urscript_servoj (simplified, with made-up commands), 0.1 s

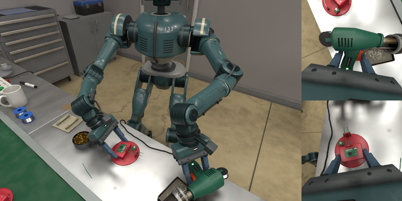R joints 59 10 -43 56 -108 79 -55, 607 -21 771, 8 60 -80, 99 -13 0, 67. L joints 78 24 -77 56 -129 86 64, 663 269 799, 29 33 -90, 55 -82 -13, 51. Torso joints 267. Base. Camera 989 207 1310, -78 -21 -59, -26 97 0
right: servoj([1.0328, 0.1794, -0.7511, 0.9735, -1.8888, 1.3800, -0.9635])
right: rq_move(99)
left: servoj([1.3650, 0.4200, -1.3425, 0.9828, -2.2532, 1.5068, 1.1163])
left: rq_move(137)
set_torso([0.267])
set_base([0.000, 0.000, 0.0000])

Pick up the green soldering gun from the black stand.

right: servoj([1.0324, 0.1802, -0.7512, 0.9762, -1.8891, 1.3803, -0.9620])
right: rq_move(105)
left: servoj([1.3638, 0.4273, -1.3423, 0.9954, -2.2529, 1.5098, 1.1204])
left: rq_move(160)
set_base([0.000, 0.000, -0.0002])
